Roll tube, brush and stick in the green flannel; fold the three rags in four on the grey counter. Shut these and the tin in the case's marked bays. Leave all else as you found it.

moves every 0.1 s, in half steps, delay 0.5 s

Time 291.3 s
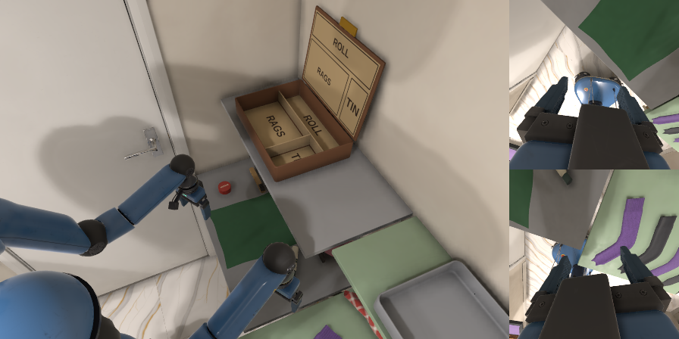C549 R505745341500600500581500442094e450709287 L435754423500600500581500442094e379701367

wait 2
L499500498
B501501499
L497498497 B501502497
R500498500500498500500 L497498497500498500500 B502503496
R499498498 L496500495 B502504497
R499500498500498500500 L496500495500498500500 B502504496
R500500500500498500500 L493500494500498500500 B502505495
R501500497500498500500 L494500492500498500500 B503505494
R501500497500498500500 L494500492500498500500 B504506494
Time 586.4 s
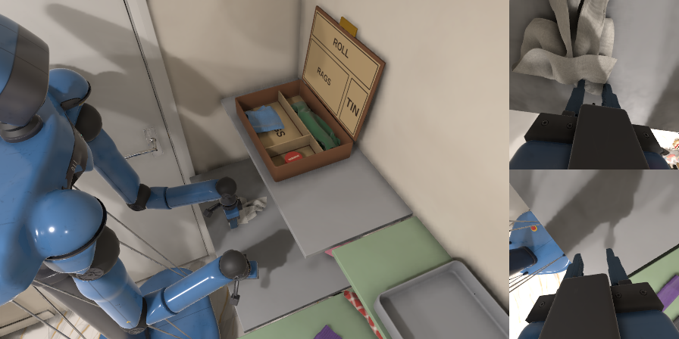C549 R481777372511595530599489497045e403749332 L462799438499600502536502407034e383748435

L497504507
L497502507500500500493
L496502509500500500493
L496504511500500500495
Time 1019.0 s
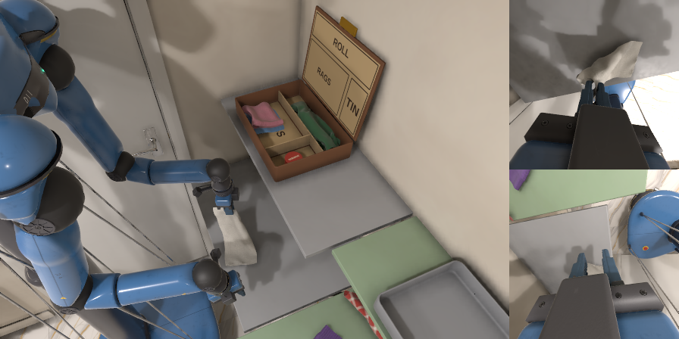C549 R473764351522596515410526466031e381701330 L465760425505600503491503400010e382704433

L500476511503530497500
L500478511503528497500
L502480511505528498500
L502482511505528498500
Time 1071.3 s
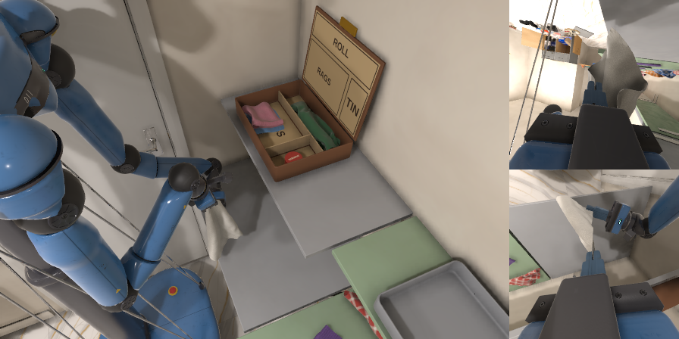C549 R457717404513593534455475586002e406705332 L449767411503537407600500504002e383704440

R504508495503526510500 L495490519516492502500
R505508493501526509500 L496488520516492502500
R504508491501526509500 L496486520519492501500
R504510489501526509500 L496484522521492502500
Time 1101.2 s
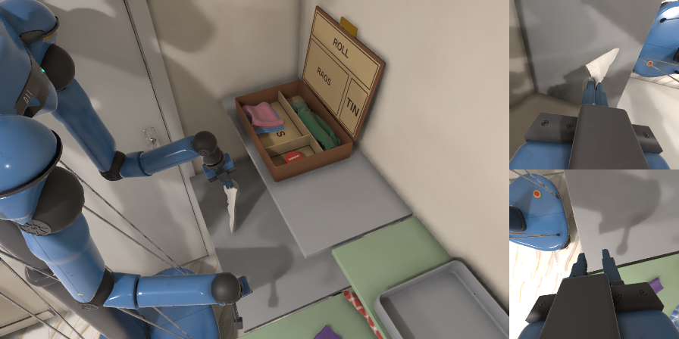C549 R474772355506595532592482536031e392704333 L466740439521597508409522465003e376705434

hold
hold
L510494506502500494500
L521488512504502489500
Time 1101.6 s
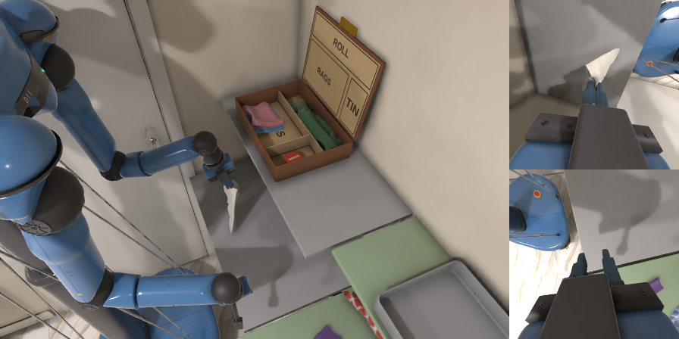C549 R474772355506595532592482536031e392704333 L466740438521597508409522465003e376705434

L522494511504502489500
L512504507504500491500
L498518499501500496500
L483528493499500504500
L474526490497500507500
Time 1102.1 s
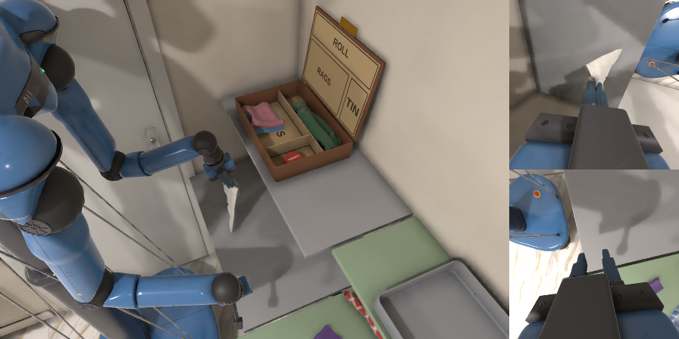C549 R474772355506595532592482536031e392704333 L467739439523597509410525465003e376705434

L470522488497500507500
L468518488497500507500
L468518490498500506500
L470518488499500504500
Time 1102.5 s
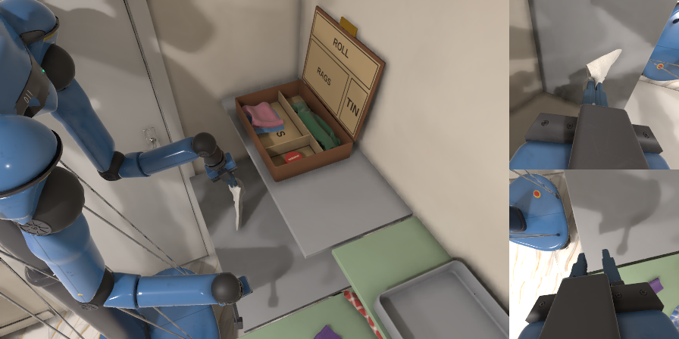C549 R474772355506595532592482536031e392704333 L469741440528595511411530466003e375705434

L470518488499500504500
L470520488
L472522489499500502500
L474522490499500502500
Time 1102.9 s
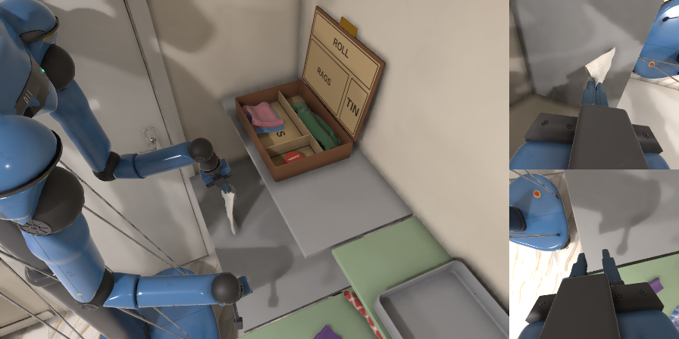C549 R474772355506595532592482536031e392704333 L462746438522597509409524465003e371705434

L472522489
L472522489499502502500
L474522490499500504500
L474522490
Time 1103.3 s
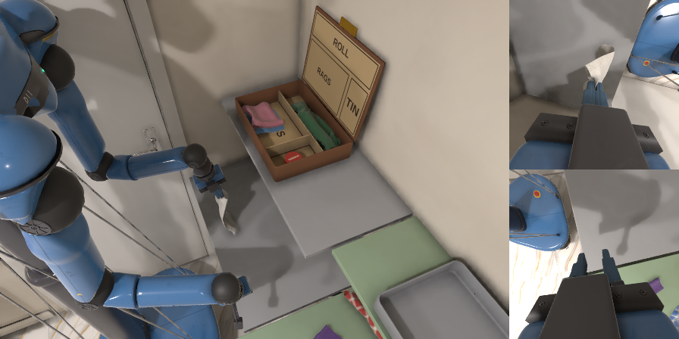C549 R474772355506595532592482536031e392704333 L455751435520598508409522465003e365705434

L472522489499500502500
L472522489499502504500
L474522490
L474522490499500502500
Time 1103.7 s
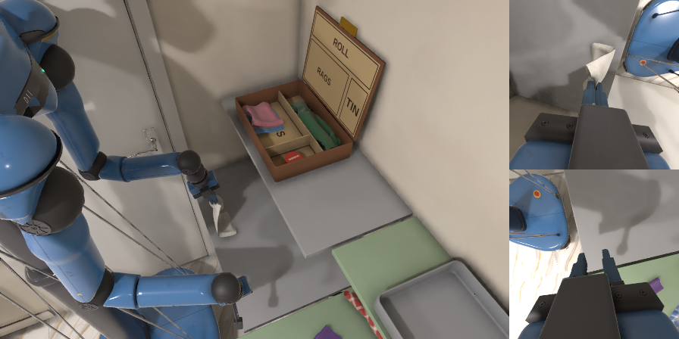C549 R474772355506595532592482536031e392704333 L450756433519598508408520465003e360705435

L474522490499500502500
L471522491499500504500
L472522489497500503500
L472524489
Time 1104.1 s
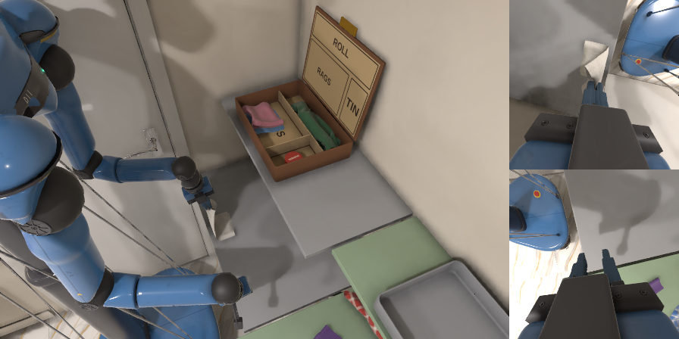C549 R474772355506595532592482536031e392704333 L444761431516598507408518465003e355704436

L472524489499500504500
L474524490499500504500
L474524490498500506500
L474526490498500506500
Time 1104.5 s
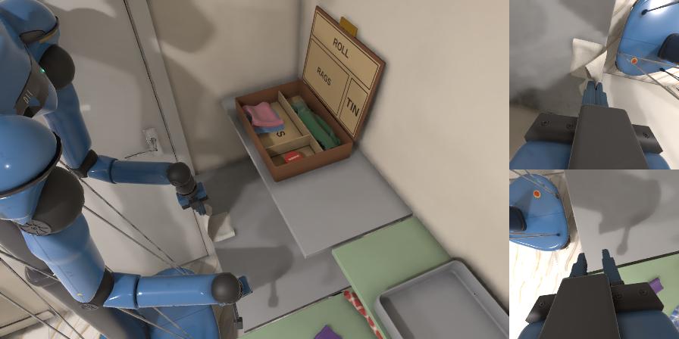C549 R474772355506595532592482536031e392704333 L438766428514599506408516465003e351703437

L476526491498500506500
L474522490498500506500
L472518489498500506500
L472512489498502506500
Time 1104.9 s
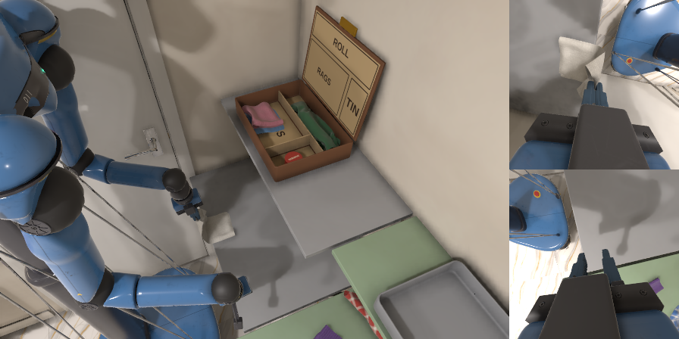C549 R474772355506595532592482536031e392704333 L432771426512599505408513464003e347702438

L475508492
L481504493499500502500
L485502494
L493502497499500502500
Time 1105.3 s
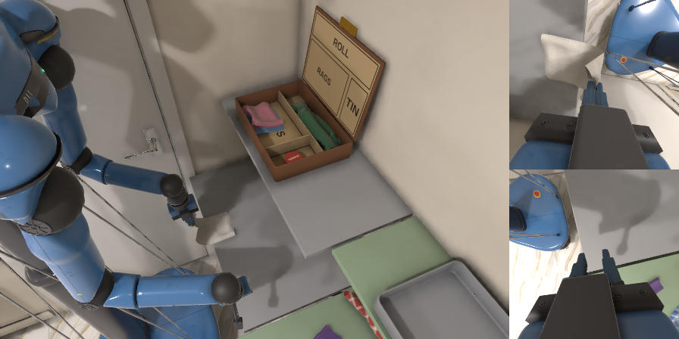C549 R474772355506595532592482536031e392704333 L426777424508600503407508464003e345702440

L498500499
hold
hold
hold
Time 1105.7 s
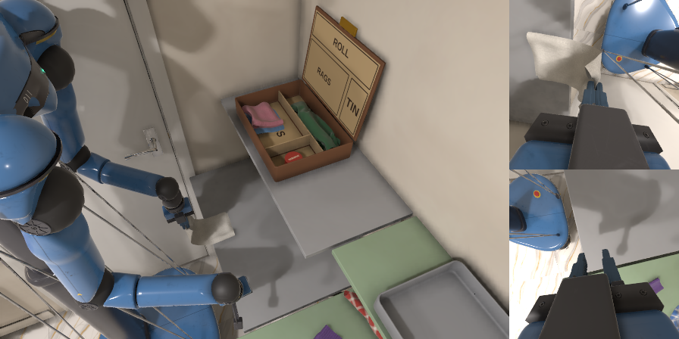C549 R474772355506595532592482536031e392704333 L421778422505600502407506464003e343701441

L506498502499500502500
L516496504498500506500
L524494505496500509500
L529494507496500511500
L531496510495500513500
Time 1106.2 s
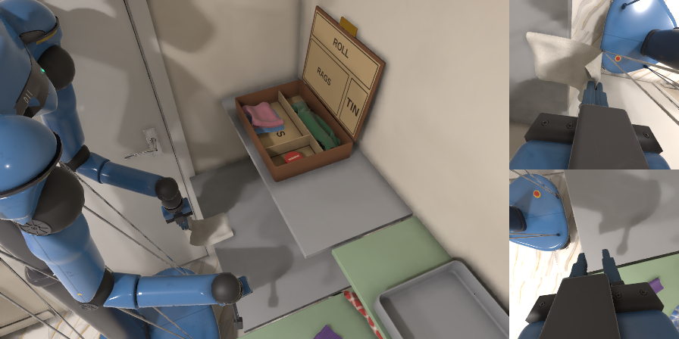C549 R474772355506595532592482536031e392704333 L421778422505600502407505464003e343701442

L529498509495500513500
L529500509496500511500
L529504509496500509500
L529508509496500509500
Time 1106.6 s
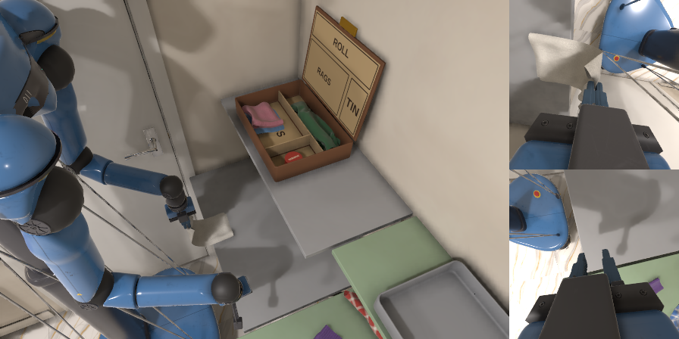C549 R474772355506595532592482536031e392704333 L423778423501600500407501464003e347702439

L528510511498500512500
L528512511496500511500
L527514508496500509500
L527514508496500509500
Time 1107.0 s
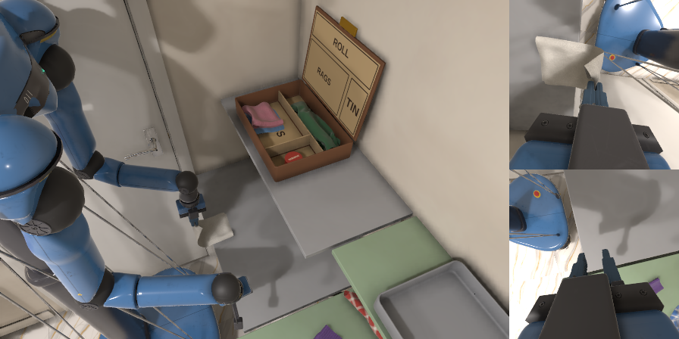C549 R474772355506595532592482536031e392704333 L430777425492600496407491464003e357704436

L524514509496500509500
L524516509496500509500
L524518509497500507500
L525518508497500507500
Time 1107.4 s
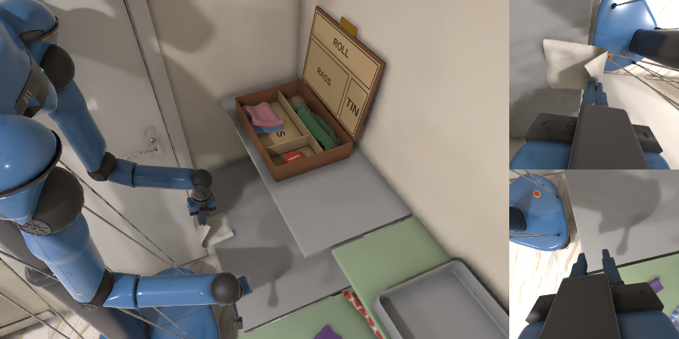C549 R474772355506595532592482536031e392704333 L436780427484598493408482464003e368705434

L523518507497500507500
L522520509497500507500
L521522508496500509500
L519522507497502507500
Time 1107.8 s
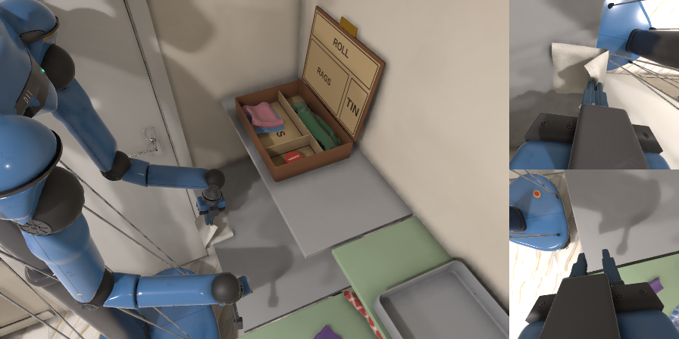C549 R474772355506595532592482536031e392704333 L442783429477597491410475465003e379704434

L517518507498502506500
L511514504499500504500
L507508503499500504500
L502504501
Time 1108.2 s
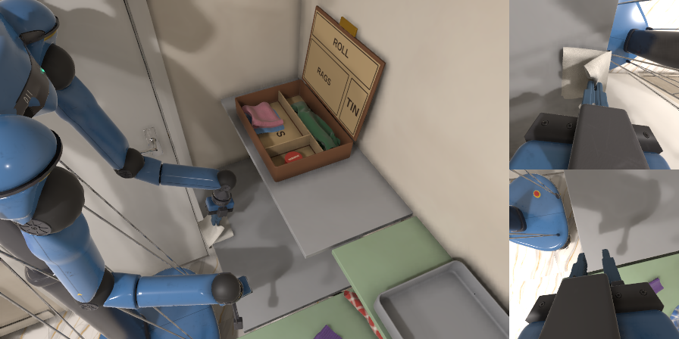C549 R474772355506595532592482536031e392704333 L447788431471595488412469465003e390703435

hold
hold
hold
L504500501500500500510
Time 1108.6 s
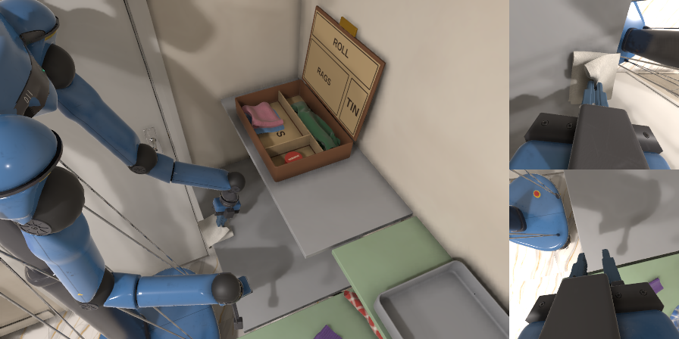C549 R474772355506595532592482536031e392704333 L451792432466593487413463467003e400699436

L509502504500500500515
L511502504
L507502503500498500524
L509500504
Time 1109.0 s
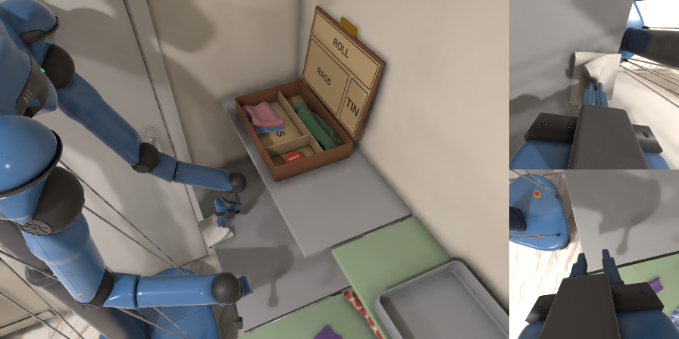C549 R474772355506595532592482536031e392704333 L451793432465593486413463467003e402699436

L509500504500500500522
L509502504
L507502503
hold
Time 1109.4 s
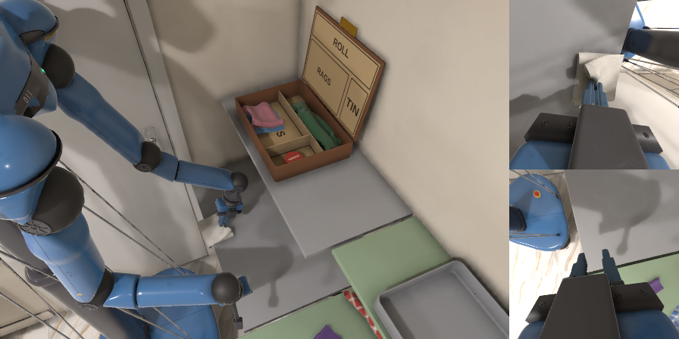C549 R474772355506595532592482536031e392704333 L453793433465593486413463467003e404698436

hold
hold
L506488502501500498500
L511476504504500495504
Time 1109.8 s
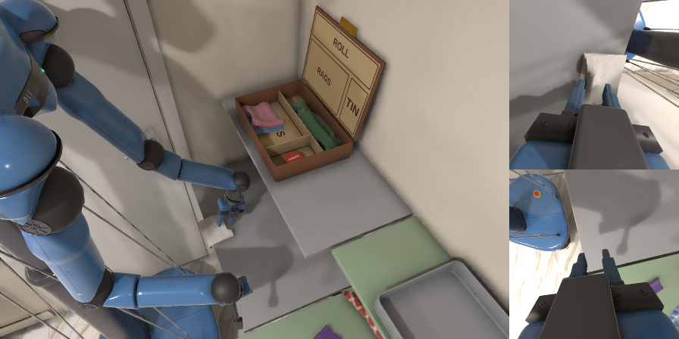C549 R474772355506595532592482536031e392704333 L454794433465593486414463466036e407696437

L512466507505500493500
L511462504504500491506
L506466502507500483500
L498472499509500478503
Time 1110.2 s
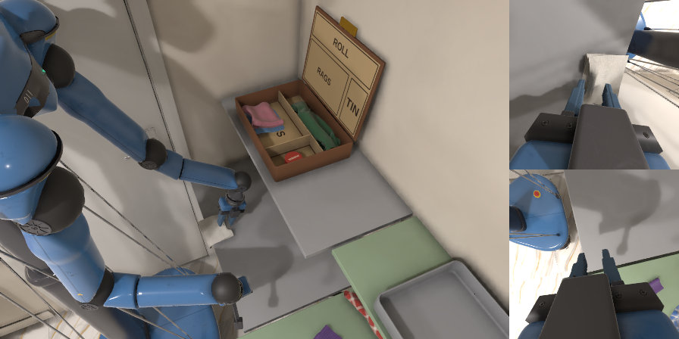C549 R474772355506595532592482536031e392704333 L455794434465593486414463466036e408696437

L487476495509500476500
L479478492510500474500
L474480490511502472500
L470484488511502472505
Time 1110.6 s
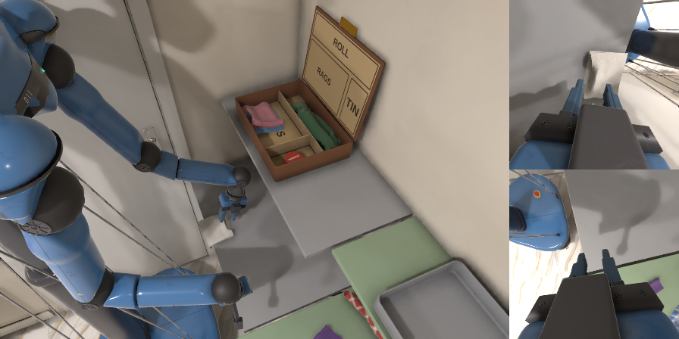C549 R474772355506595532592482536031e392704333 L458787435470595489412468465042e402699437

L468488488511500472500
L468492488511500472504
L468496488510500474500
L468500488510500474505
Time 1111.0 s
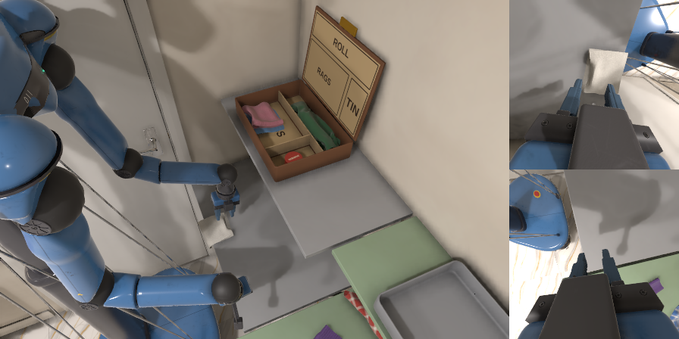C549 R474772355506595532592482536031e392704333 L456781434488599496408488464045e385704435

L465502486511500472500
L462504487511500472504
L464506488509500471500
L466510487508500473504
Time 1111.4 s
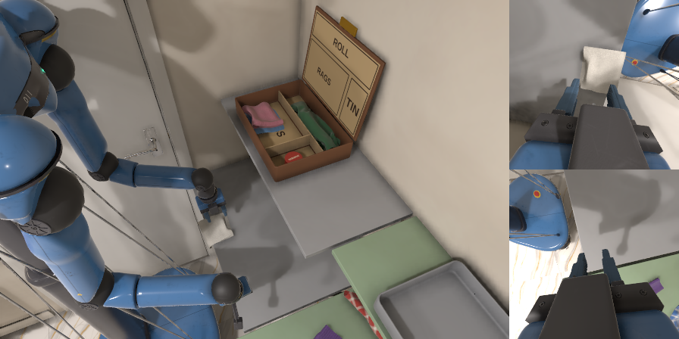C549 R474772355506595532592482536031e392704333 L449778431510599505407511464054e365705435

L472512489510500474500
L478516491511500472504
L481522493509500476500
L485524494508500479500
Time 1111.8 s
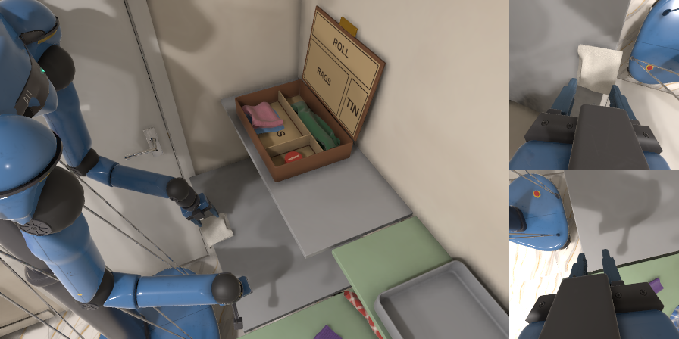C549 R474772355506595532592482536031e392704333 L441778428530595513412533466063e348703439

L491520496506500485500
L494514498502500488500
hold
hold
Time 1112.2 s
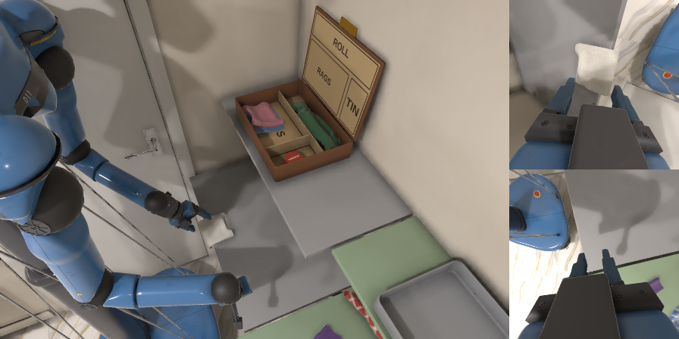C549 R474772355506595532592482536031e392704333 L435781426549585520421553469071e341700449

L500500500
hold
hold
L500504500
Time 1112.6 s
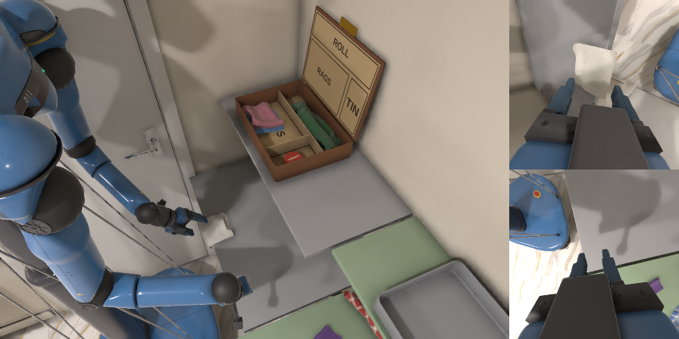C549 R474772355506595532592482536031e392704333 L433785425560577523428564472071e344699454

L498508499500502500497
L498510499
L498512499
L500514500500502500496
L498514499502502501495
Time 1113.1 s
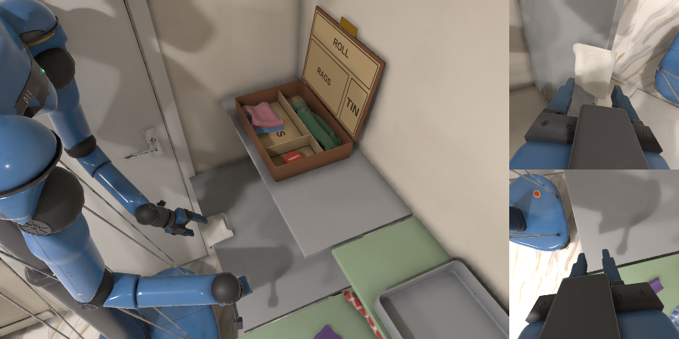C549 R474772355506595532592482536031e392704333 L433786425560577523429564472071e344699454

L498514499500502500500
L498516499500502500497
L500516500500502500500
L500514500
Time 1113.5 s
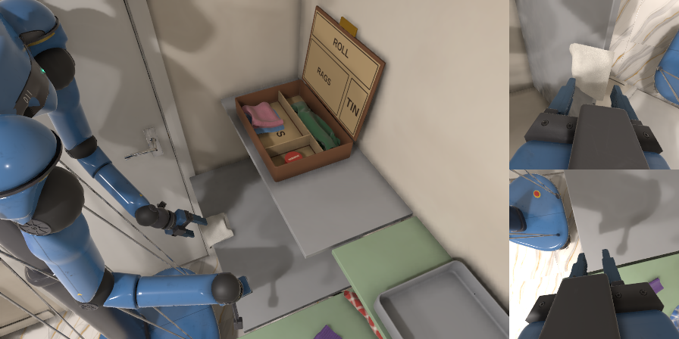C549 R474772355506595532592482536031e392704333 L432788425560577523428564473065e345700454

L500514500500502500500
L500514500500502500496
L500516500
L500518500
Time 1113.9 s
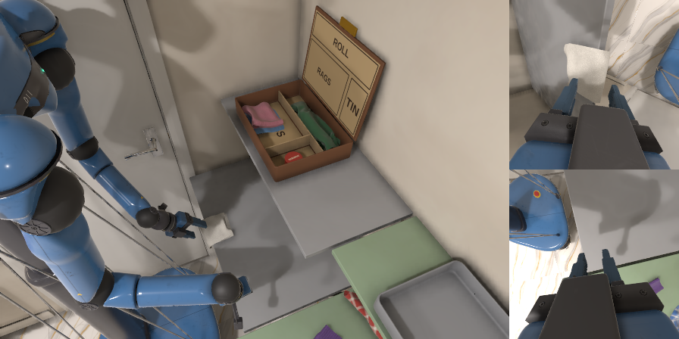C549 R474772355506595532592482536031e392704333 L432792425560577522428564474060e346700453

L500518500
L500518500500500500497
L502516501
L502512501500500500494
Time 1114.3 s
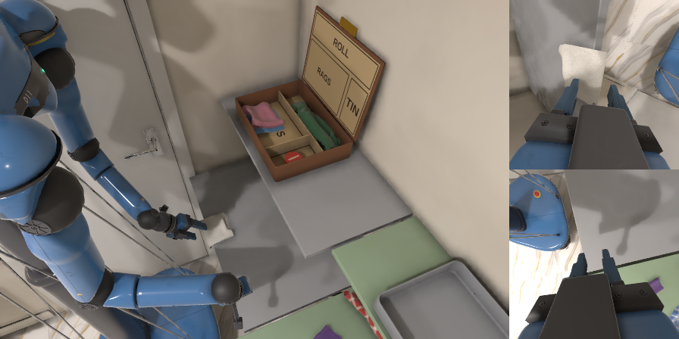C549 R474772355506595532592482536031e392704333 L432795425561576521428564475056e347701452

L502508501
L504504501501500498484
L509500504501502496500
L513494505502504494489
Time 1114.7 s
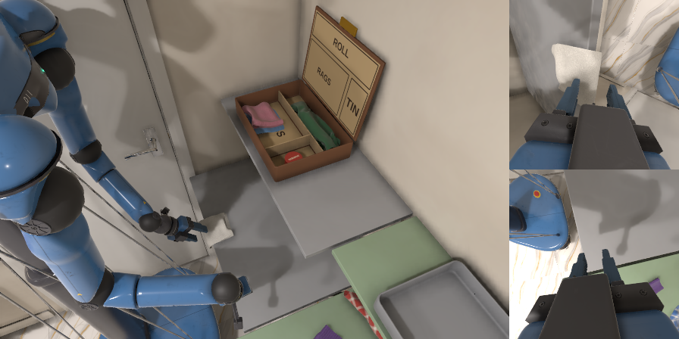C549 R474772355506595532592482536031e392704333 L432799425561576521428565475053e349701450

L511490504503502493500
L507490503502500494495
L504490501501500496500
L502492501
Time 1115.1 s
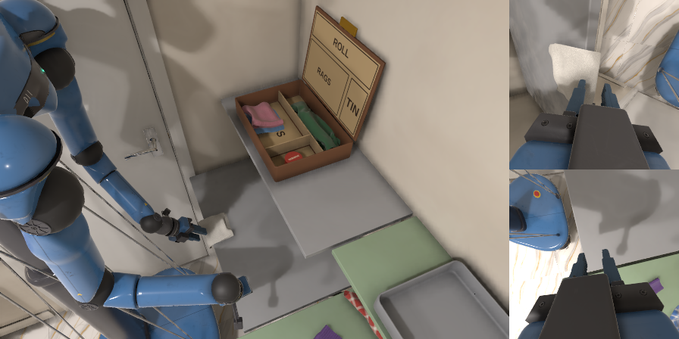C549 R474772355506595532592482536031e392704333 L433801425562576521428565476031e350702449

L502496501501500498500
hold
hold
L498494499499500502504
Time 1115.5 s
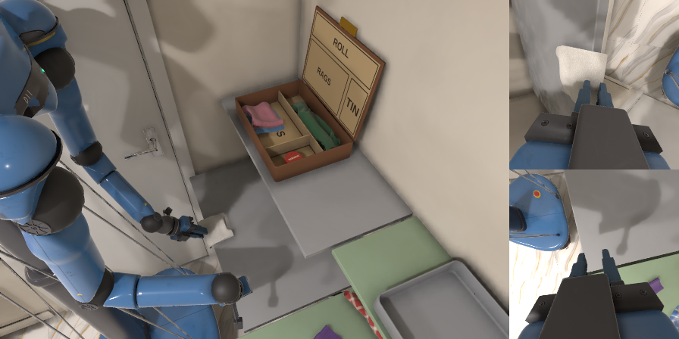C549 R474772355506595532592482536031e392704333 L435799426565573522431569478017e350702448

L498490499499500502510
L496488499499498502500
L494488498499498504520
L493492497496498505500
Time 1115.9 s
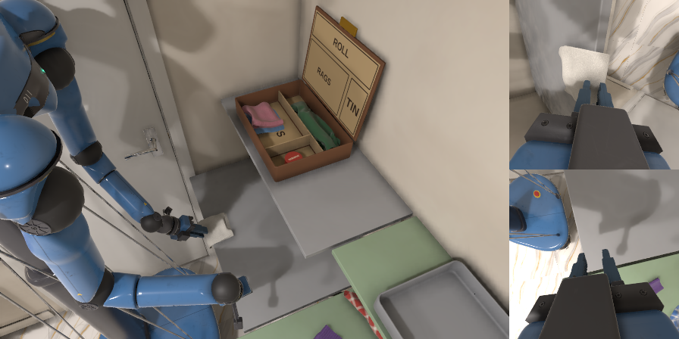C549 R474772355506595532592482536031e392704333 L436798426566572522432569478017e350702449

L491498496499498504535
L487502495499498504500
L487504495498500506540
L491508496
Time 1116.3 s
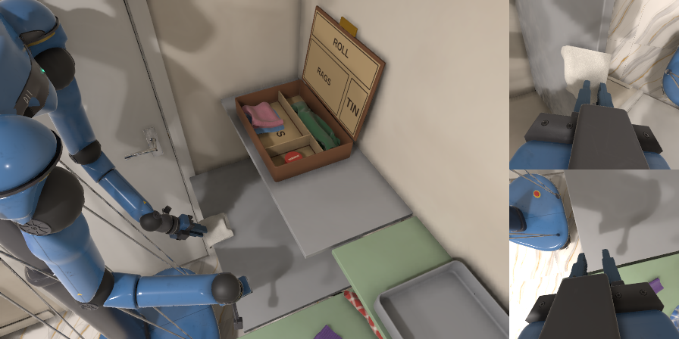C549 R474772355506595532592482536031e392704333 L435796426565573522431568477017e349701450

L496510499499500502500
L500514500
L500516500
L501516498
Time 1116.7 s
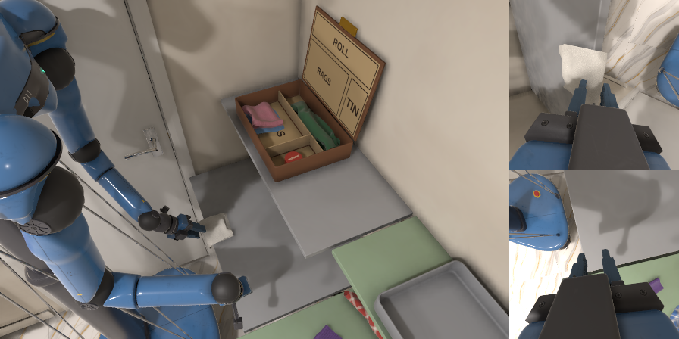C549 R474772355506595532592482536031e392704333 L433796425562576521429565475037e348701451

L503516499
L502514501
L504510501500500500496
L507504503
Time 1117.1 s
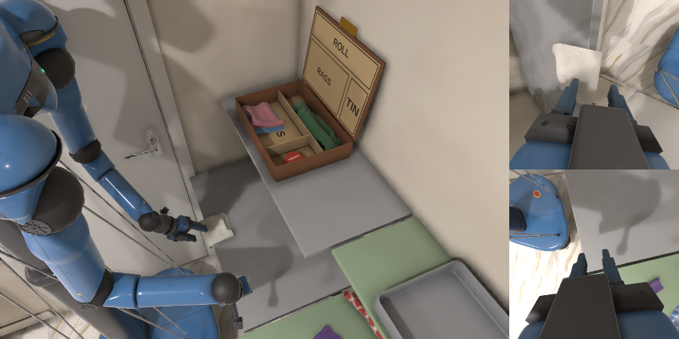C549 R474772355506595532592482536031e392704333 L432799425561577521428564475057e349701451

L509500505501502498491
L511498504501502496500
L515498506501502496494
L515496506
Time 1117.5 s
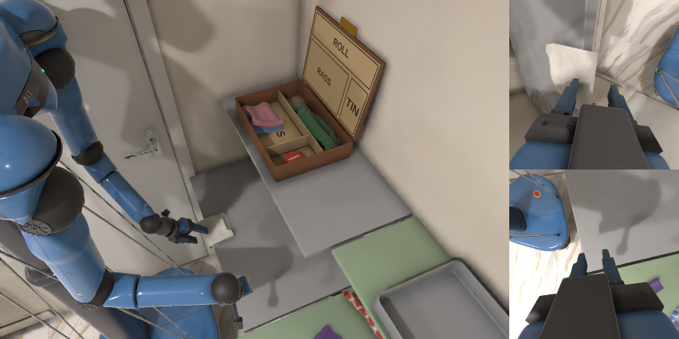C549 R474772355506595532592482536031e392704333 L432802425561577521428564475057e351702449

L511496504501502496483
L507492503502500494500
L503488503502500494490
L502488501
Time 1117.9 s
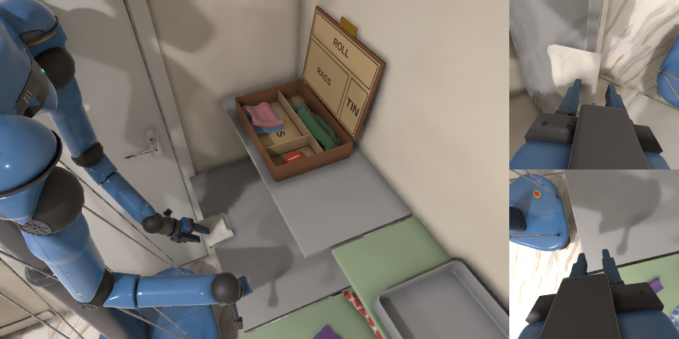C549 R474772355506595532592482536031e392704333 L435802425562575521429566476042e351702447

L500490500501500498497
L498492499
L498494499
hold
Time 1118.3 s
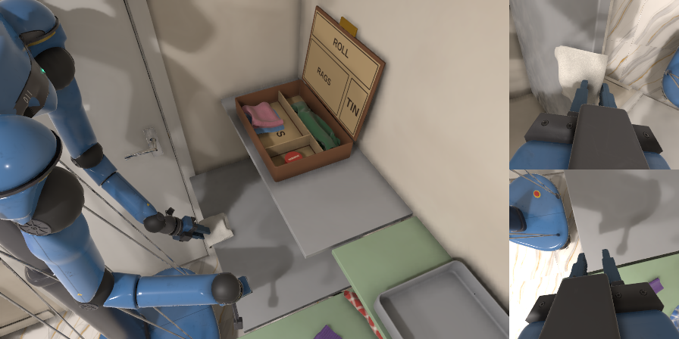C549 R474772355506595532592482536031e392704333 L437801427565573521431568477020e351702446

hold
hold
L504496501
L506494502500500500492
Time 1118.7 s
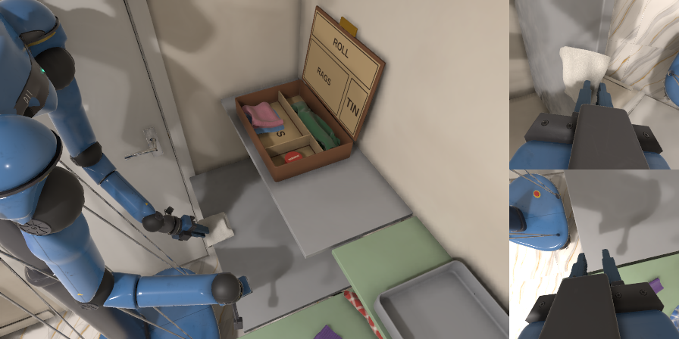C549 R474772355506595532592482536031e392704333 L437799427566572522431569478016e350702448

L504496501500500500492
L502498501500500500492
L500498500500500500494
hold
hold
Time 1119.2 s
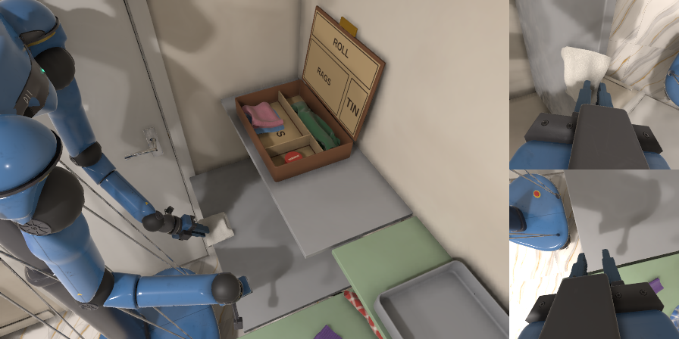C549 R474772355506595532592482536031e392704333 L437798427566572522432569478016e350702448

hold
L500500500500500500490
hold
hold
hold
